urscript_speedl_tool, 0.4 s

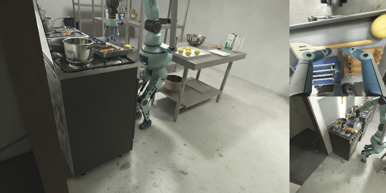R -231 315 1435, -1 100 -2, 10 -2 -99, 38, tips 0 -27 147, 23 13 146, -23 13 146. Base. Camera 1314, 5 49 87, 100 -10 0

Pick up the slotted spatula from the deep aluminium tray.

speedl(in_tool([0.017, 0.000, 0.009, 0.02, 0.01, -0.26]), a=5)
rq_move(187)
set_thumb([0.000, 0.000, 0.000])
set_index([0.000, 0.000, 0.000])
set_middle([0.000, 0.000, 0.000])
set_base([0.000, 0.000, 0.000])
